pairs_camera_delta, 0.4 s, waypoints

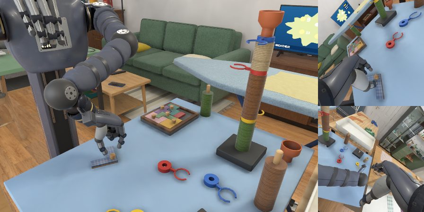R -242 -156 501, -1 89 46, 63 36 -69, 96, tips 15 -12 123, 21 106 124, 4 106 125, -13 107 122, -28 104 102. L -136 121 663, -1 89 46, -77 29 -56, 18, tips 15 -24 125, 15 -69 125, 6 -44 74, -10 -41 66, -22 -39 60. Base. Camera 462, 1 -89 -46

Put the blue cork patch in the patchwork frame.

R: position x=+0 y=+0 z=+0 | L: position x=+1 y=+2 z=+1 rotation rx=-0.2 ry=-0.2 rz=-0.1 thumb thumb_x=+0 thumb_y=+0 thumb_z=+0 index index_x=+0 index_y=+0 index_z=+0 middle middle_x=+0 middle_y=+0 middle_z=+0 ring ring_x=+0 ring_y=+0 ring_z=+0 little little_x=+0 little_y=+0 little_z=+0 | base forward=+0 left=+0 turn_left=+0.0
